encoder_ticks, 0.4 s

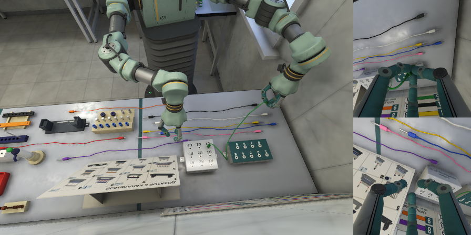R joints 86 17 -78 62 100 -109 9, 691 -156 160, 29 -13 -95, 35 94 -2, 27, tips 0 -22 147, 19 11 146, -19 11 146. L joints 94 25 -84 42 125 -111 -33, 684 275 200, 10 -8 -99, -5 99 -9, 4, tips 0 8 142, 11 -3 143, -11 -3 143. Torso joints 350. Base. Camera 920 -208 777, -44 13 -89, 29 96 0
3028,2246,1155,2757,3185,803,2147,27,0,-22,147,19,11,146,-19,11,146,3117,2333,1098,2524,3472,782,1667,4,0,8,142,11,-3,143,-11,-3,143,350,0,0,2048

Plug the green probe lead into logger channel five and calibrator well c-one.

3029,2259,1083,2751,3145,678,1905,28,0,-22,147,19,11,146,-18,10,146,3117,2333,1098,2525,3472,782,1667,13,0,7,142,-18,1,123,18,1,124,350,0,0,2048
